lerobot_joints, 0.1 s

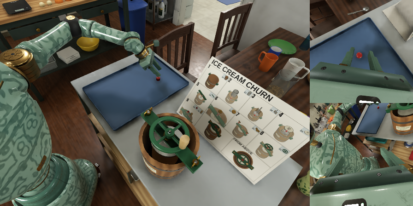R joints 85 58 -26 113 -76 111 -37, 355 -191 347, -15 82 -55, 93 -7 -37, 110. L joints 95 83 -89 96 -117 55 3, 570 515 67, 63 0 -78, 0 -100 0, 42. Torso joints 263. Base. Camera 607 -191 686, -4 62 -78, 99 11 4
{"right_j1.pos": 85.2, "right_j2.pos": 57.9, "right_j3.pos": -26.2, "right_j4.pos": 113.1, "right_j5.pos": -76.4, "right_j6.pos": 111.4, "right_j7.pos": -36.7, "right_grip.pos": 100, "left_j1.pos": 94.7, "left_j2.pos": 83.4, "left_j3.pos": -89.1, "left_j4.pos": 95.9, "left_j5.pos": -116.7, "left_j6.pos": 54.7, "left_j7.pos": 2.9, "left_grip.pos": 38, "t1.pos": 263.3, "forward.pos": 0.0, "left.pos": 0.0, "turn_left.pos": 0.0}

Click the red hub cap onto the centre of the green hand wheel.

{"right_j1.pos": 85.2, "right_j2.pos": 57.9, "right_j3.pos": -26.3, "right_j4.pos": 113.1, "right_j5.pos": -76.4, "right_j6.pos": 111.4, "right_j7.pos": -36.7, "right_grip.pos": 100, "left_j1.pos": 94.2, "left_j2.pos": 83.5, "left_j3.pos": -89.3, "left_j4.pos": 96.0, "left_j5.pos": -116.8, "left_j6.pos": 54.0, "left_j7.pos": 3.4, "left_grip.pos": 38, "t1.pos": 263.3, "forward.pos": 0.1, "left.pos": 0.0, "turn_left.pos": 0.0}
